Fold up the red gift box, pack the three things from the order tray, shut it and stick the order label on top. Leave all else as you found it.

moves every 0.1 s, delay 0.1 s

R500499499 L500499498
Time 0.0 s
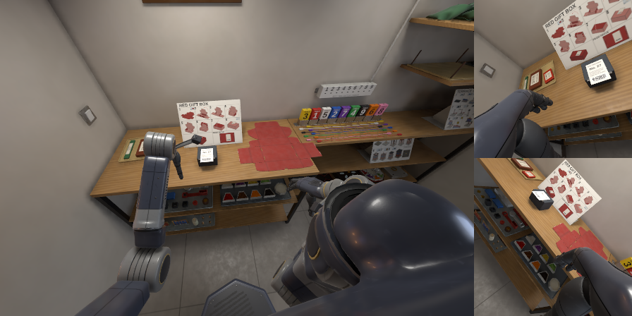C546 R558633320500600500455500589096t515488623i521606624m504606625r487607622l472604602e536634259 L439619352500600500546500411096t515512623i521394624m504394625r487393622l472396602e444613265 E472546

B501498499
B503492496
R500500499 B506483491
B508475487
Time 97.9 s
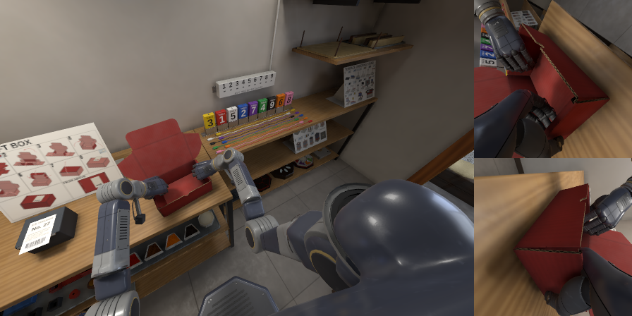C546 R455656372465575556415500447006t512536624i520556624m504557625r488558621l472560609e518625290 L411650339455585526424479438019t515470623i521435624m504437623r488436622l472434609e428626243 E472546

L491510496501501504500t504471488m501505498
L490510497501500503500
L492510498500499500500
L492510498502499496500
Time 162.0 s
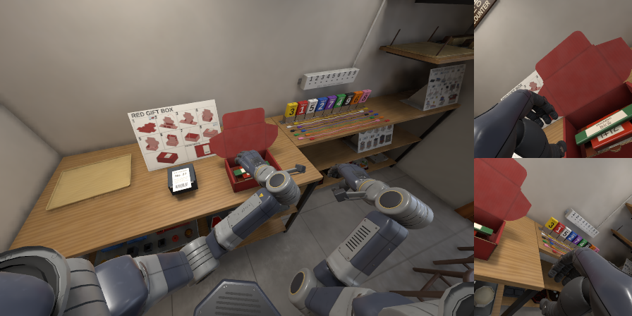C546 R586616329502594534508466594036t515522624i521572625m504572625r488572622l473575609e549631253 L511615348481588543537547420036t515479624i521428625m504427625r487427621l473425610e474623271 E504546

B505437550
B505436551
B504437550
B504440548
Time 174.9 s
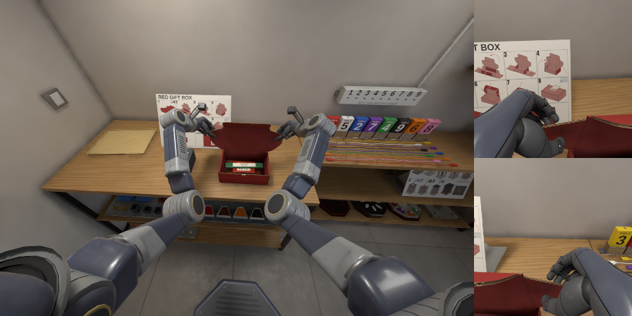C546 R547615393446582520534500594021t515528624i521565625m504563625r487562622l472566609e532600293 L472615400557582510517500401023t515472624i521435625m504435625r487436622l472434610e461605299 E504546

R500500499t500504500i500496500m500495500r500494500l500495500 Lt500496500i500504500m500504500r500505500l500506500
Rt500504500i500496500m500495500r500494500l500495500 Lt500496500i500504500m500504500r500505500l500506500
Rt500504500i500496500m500495500r500494499l500495500 Lt500496500i500504500m500504500r500505500l500506500
Rt500504500i500496500m500495500r500494499l500495500 Lt500496500i500504500m500504500r500505500l500506500
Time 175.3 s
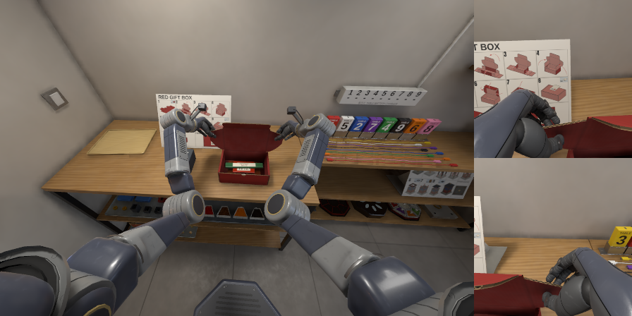C546 R547615393446582520534500594011t515533624i521561625m504557625r487555622l472560609e532600293 L472615400557582510517500401013t515468624i521439625m504440625r487442622l472441610e461605299 E504546

Rt500499500i500496500m500495500r500499499l500495500 Lt500496500i500504500m500504500r500505500l500506500
R500499499500502500500t500499500i500496500m500495500l500495500 L500499499500498500500t500501500i500505500m500504500r500501500
R499499497500509500500i500495500 L501499497500491500500i500505500m500504500
R499499495500517499500i500495500 L501500495500483500500i500505500m500504500
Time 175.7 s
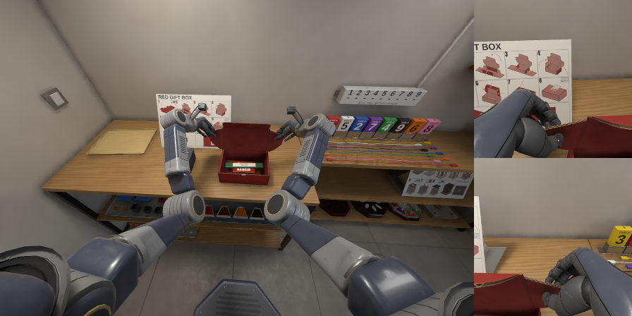C546 R547615393447582523540500592007t515532625i521556625m504551626r487555622l472554609e530601292 L472615399556582513523500403008t515468625i521445625m504445625r487444622l472447610e462607297 E504546

R498499494500521500500i500495500 L502500494500480500500i500505500m500504500
R498499495500522500500t501507498i500499499m500498499l500496500 L502499494500479500500t500495499i500501499m500499500r501502499l500502500
R497499495500521500500t502514496i499497498m500497498r501498499e481503487 L503499494500478500500t501488497i500503498m500500499r501503499
R496500493500521500500t503519494i499495497m500495497r501496498 L504500493500478500500t502482495i499505497m500502499
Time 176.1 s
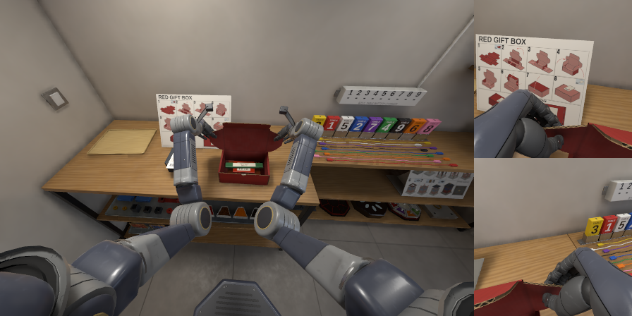C546 R547615392457582538566500575003t514533624i521551624m504552626r487557622l472550609e522604286 L472615398549582530552500414005t514467624i521449624m504446625r487442623l472448610e468611291 E504546

R494500488500522500500m501494497r501495498 L505500488500479500500t503482494i499506497m500503498
R493500483500522500500m501493497 L506500482500479500500m500504498r500505498
R490500480499520500500i500497498m501492496 L508500478499480500500m500505498r501506498l500501500
R487499478499518500500 L511499476499482500500t502485495i500504499
